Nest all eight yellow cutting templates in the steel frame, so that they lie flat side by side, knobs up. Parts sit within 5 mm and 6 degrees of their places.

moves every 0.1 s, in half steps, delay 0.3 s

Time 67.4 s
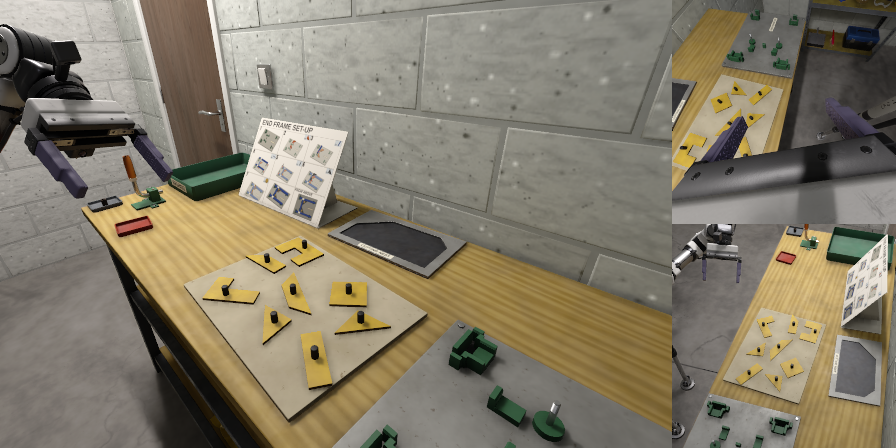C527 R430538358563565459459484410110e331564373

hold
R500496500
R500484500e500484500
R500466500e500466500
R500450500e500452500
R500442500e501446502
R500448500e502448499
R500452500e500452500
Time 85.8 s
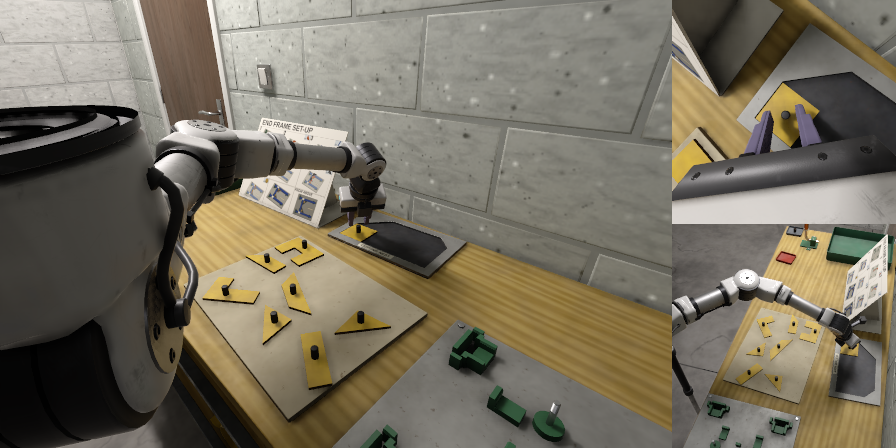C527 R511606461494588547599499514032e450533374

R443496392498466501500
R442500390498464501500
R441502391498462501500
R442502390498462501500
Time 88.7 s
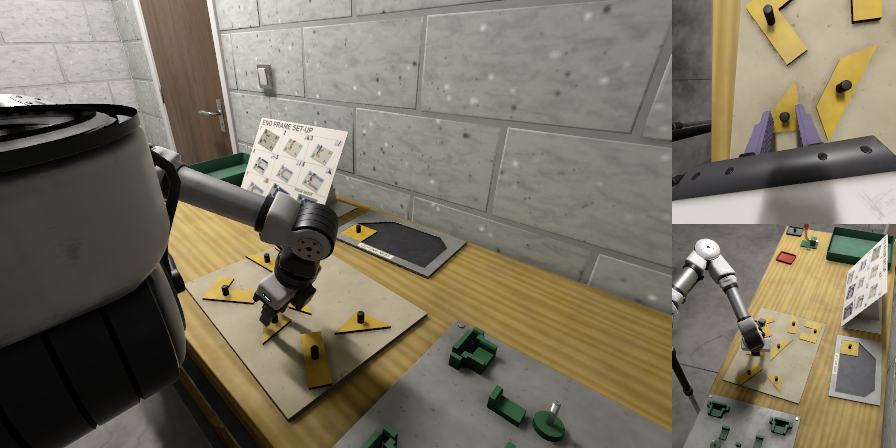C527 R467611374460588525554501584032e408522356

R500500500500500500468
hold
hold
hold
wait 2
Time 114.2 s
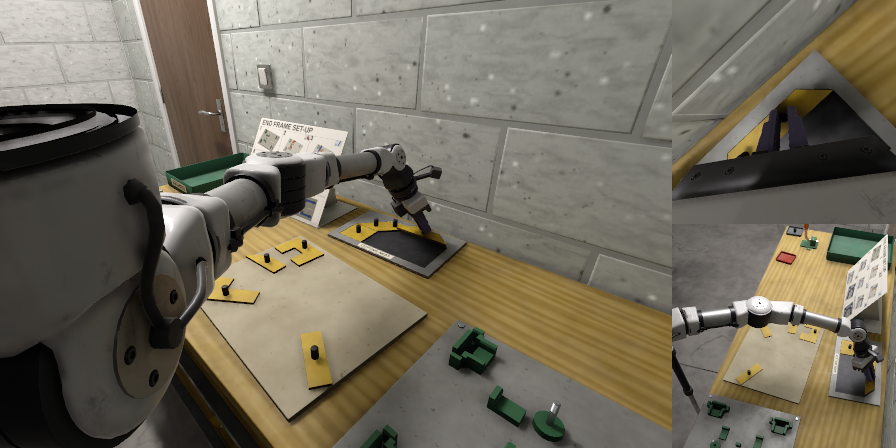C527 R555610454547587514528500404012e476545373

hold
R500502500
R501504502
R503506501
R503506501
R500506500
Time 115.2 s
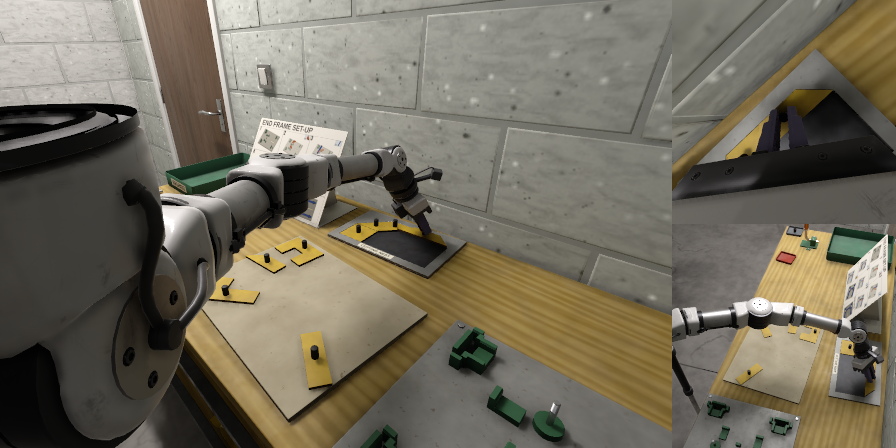C527 R556611454547587514528500404012e477546373

R500504500
hold
hold
hold
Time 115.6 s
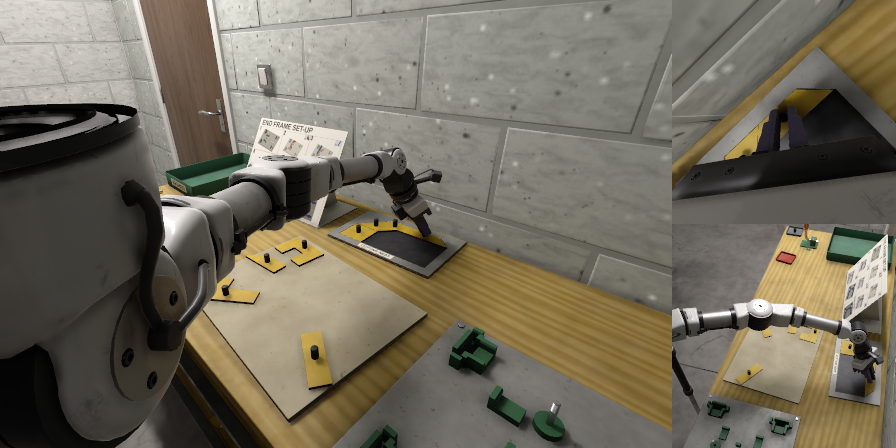C527 R556613454547587514528500404012e478547372

hold
R500502500500500500520
hold
hold
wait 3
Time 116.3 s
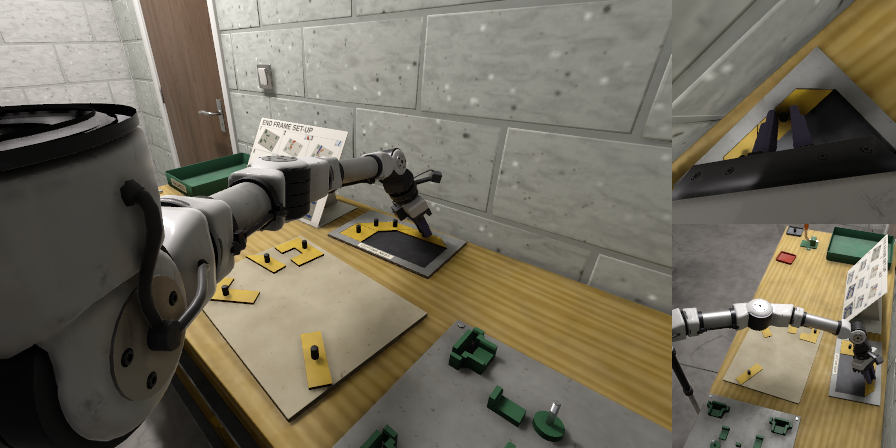C527 R556613454548587514528500404018e478547372

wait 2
R500478500
R496456500
R476432495500498500500
R451428487500494500500
R420442478500482500500
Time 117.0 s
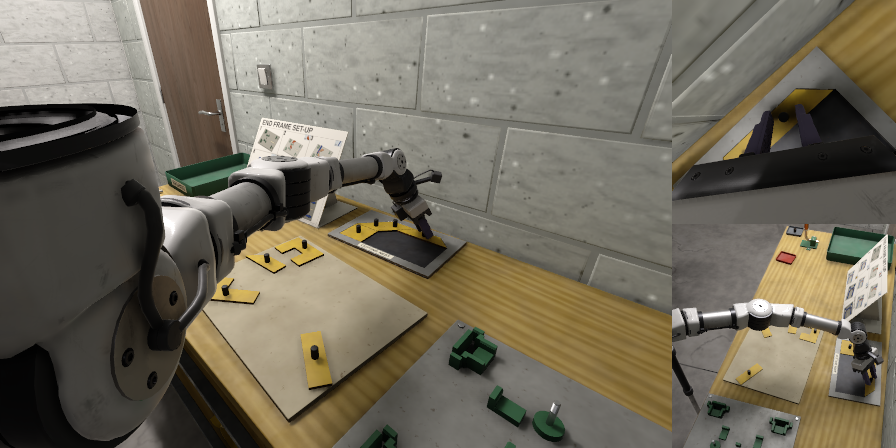C527 R556612454547587514528500404032e478546373

R400466473499472498500
R392486470499464498500
R392496470499462498500
R395500471499460498500
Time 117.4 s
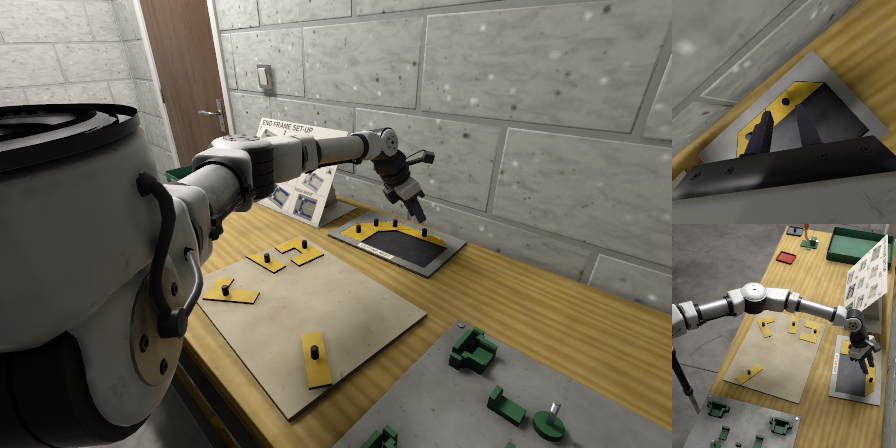C527 R547599452546587517533501406032e461538375

R393500472499458498500
R393500472499458498500
R393500472500460500500
R395500471500460500500
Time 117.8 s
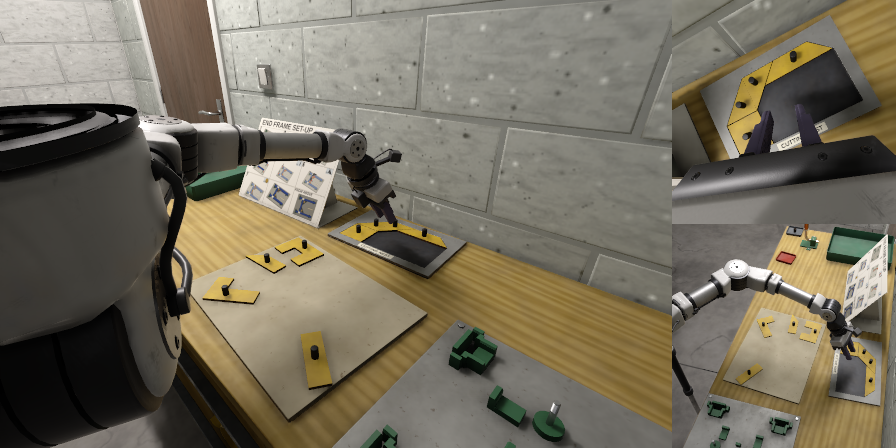C527 R526597446541586529556500417032e435530371

R395500471499458498500
R393500472499458498500
R393502472500458500500
R393500472500460500500
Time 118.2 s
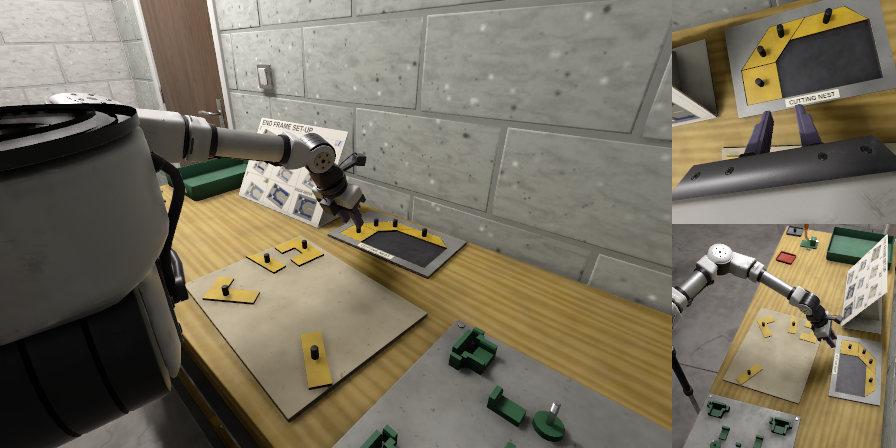C527 R505597440532586540577500436032e419522363

R392502470500460500500
R390502470500462500500
R394506469500466500500
R405510472500476500500
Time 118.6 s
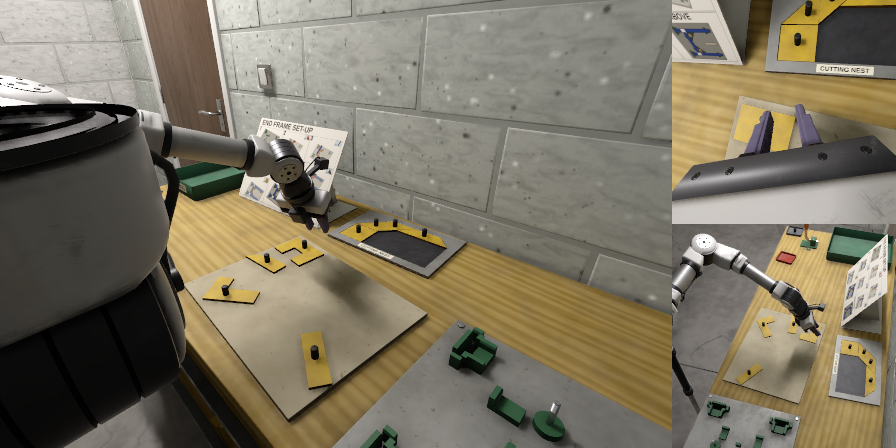C527 R484597434520586547592500461032e406516353

R424516477498488501500
R449520484498496501500
R472524491
R488518495
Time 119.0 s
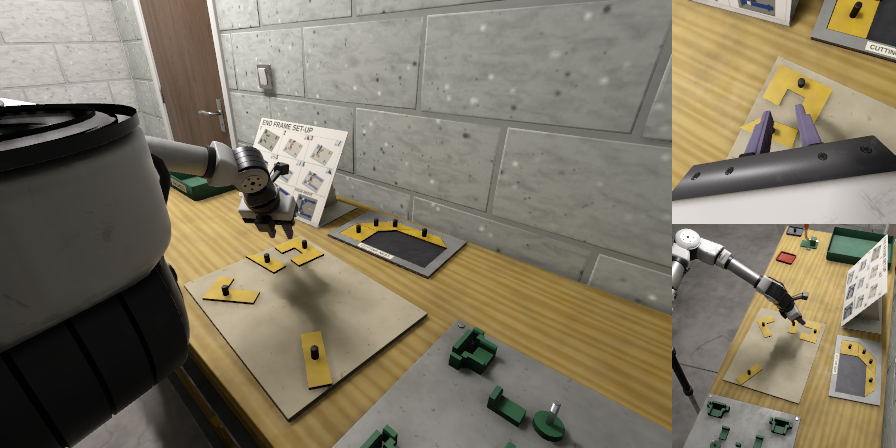C527 R463598428509585551599499483032e395515342

hold
hold
hold
R498510501
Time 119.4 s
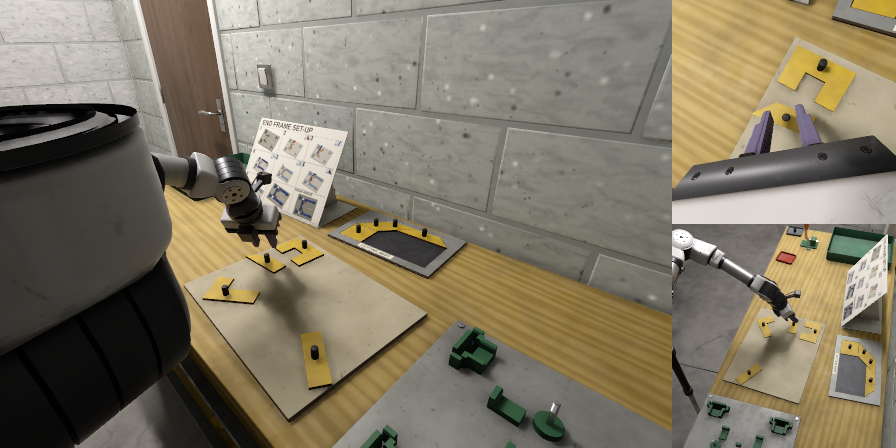C527 R455602426508586551599499485032e392516338

R498522501
R498534501
R500536500
R500532500
R500522500e503510505
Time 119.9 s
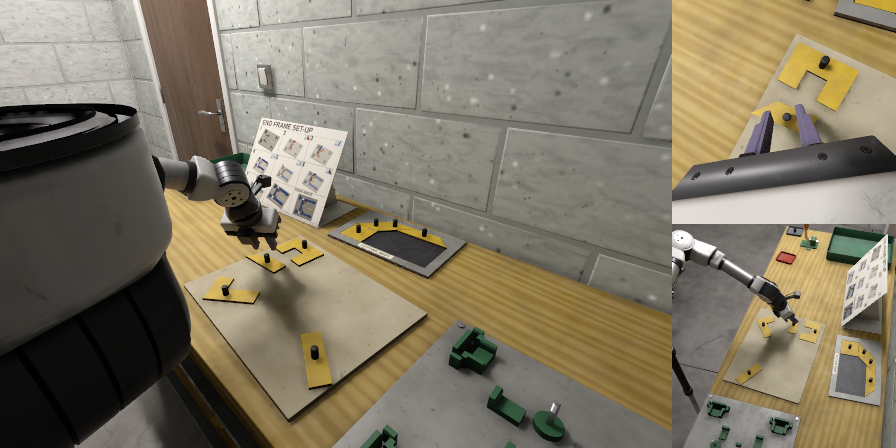C527 R455604426508586551599500485032e392518339

R500512500
hold
hold
hold
